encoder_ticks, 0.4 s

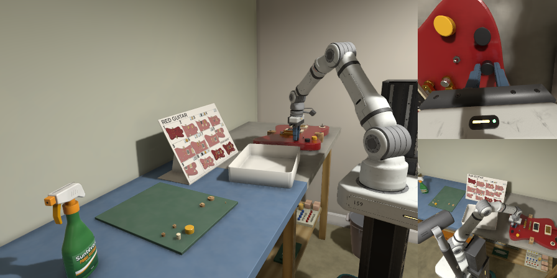R joints 123 36 93 0 51 -40, -254 -485 68, 0 0 -100, 99 12 0, 27. Torso joints 514. Base. Camera 1174 203 501, -70 -66 -26, -68 74 -5
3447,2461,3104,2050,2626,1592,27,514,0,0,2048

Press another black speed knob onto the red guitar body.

3447,2480,3104,2050,2611,1592,17,513,0,0,2048
